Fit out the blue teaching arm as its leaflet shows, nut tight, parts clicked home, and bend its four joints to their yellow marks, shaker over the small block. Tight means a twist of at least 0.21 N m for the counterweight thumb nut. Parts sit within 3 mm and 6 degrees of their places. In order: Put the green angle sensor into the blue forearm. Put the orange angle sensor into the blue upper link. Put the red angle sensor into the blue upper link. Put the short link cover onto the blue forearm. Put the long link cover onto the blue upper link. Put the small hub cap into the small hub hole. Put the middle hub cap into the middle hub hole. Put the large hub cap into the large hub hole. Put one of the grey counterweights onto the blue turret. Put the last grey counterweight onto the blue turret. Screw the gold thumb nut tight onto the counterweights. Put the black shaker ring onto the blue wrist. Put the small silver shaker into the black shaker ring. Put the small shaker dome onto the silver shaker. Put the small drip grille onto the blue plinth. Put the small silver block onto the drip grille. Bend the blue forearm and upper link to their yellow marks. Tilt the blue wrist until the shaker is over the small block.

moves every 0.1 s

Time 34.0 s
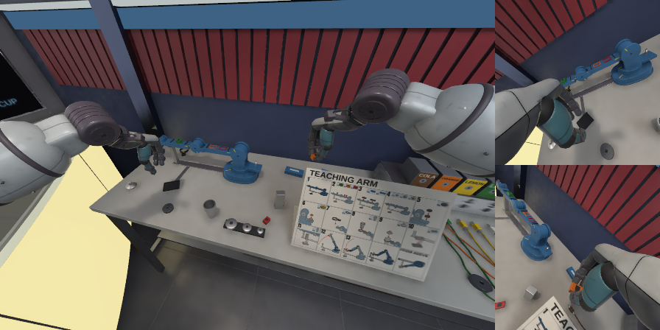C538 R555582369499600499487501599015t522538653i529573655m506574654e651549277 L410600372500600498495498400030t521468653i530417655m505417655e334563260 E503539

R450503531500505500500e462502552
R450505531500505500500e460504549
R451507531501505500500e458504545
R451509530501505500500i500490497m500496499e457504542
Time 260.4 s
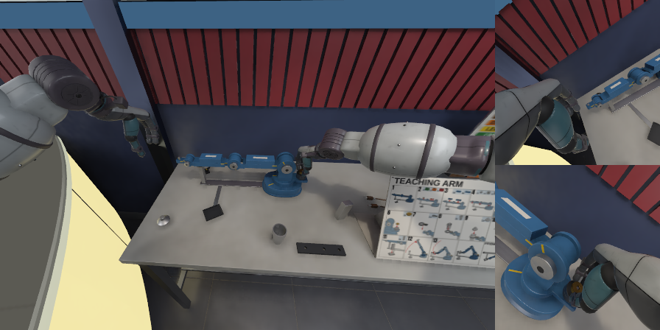C538 R563628399501600503483497599025t520534653i530580654m505580653e642540291 L411577372501600500494500400058t522482653i530403655m506403655e336563266 E503539

R501500500500485501500t501500500m501502501e503495496
R502500500500501501500t501506499i499499500m501500500
R500500500500516501500t501511497i499494498m500498499
R499500501500526501500t501514497i500492498m500496499
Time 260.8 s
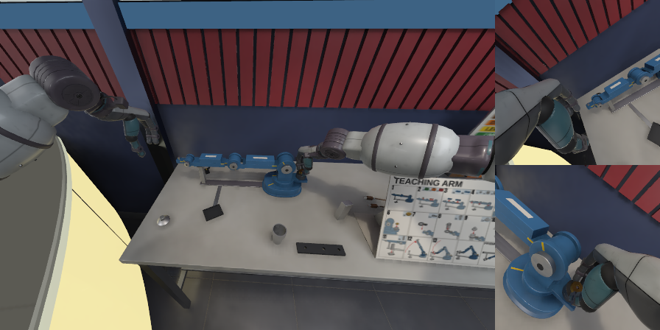C538 R563628399500600503489497599022t521536653i530580654m506579654e642540290 L411577372501600500494500400058t522482653i530403655m506403655e336563266 E503539

R499500501500531501500i500493498e490505512
R499499502500531501500t502513497i500492498m500497499
R499499502500531500500
R499500502500529500500t503513497e482502518
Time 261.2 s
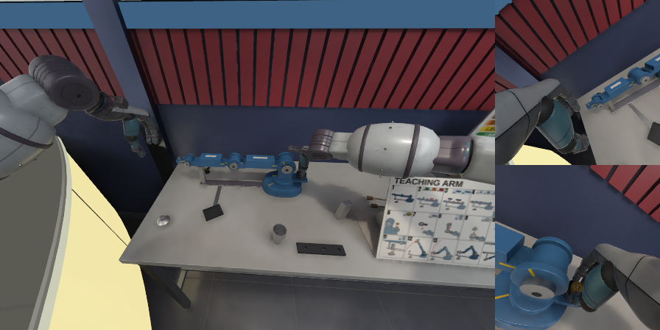C538 R563628399499600503533498595021t520537653i530579654m506578653e638542295 L411577372500600500494500400058t522482653i530403655m506403655e336563266 E503539

R499500502500519500500
R499499501t504513497
hold
hold
